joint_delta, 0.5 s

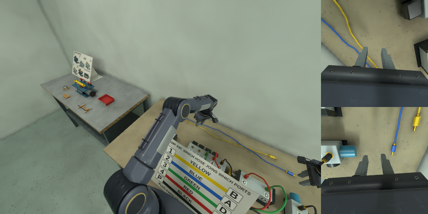R joints 16 57 -7 54 -14 56 69, 628 -413 106, 11 -2 -99, 99 12 10, 30. L joints -6 70 0 46 -26 67 75, 665 150 108, 3 7 -100, -85 52 1, 33. Torso joints 596. Base. Camera 43 47 796, 60 43 -68, 58 -81 0

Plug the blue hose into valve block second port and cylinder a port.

R360579366492379420648500 L475523376516415379641500 B500500500
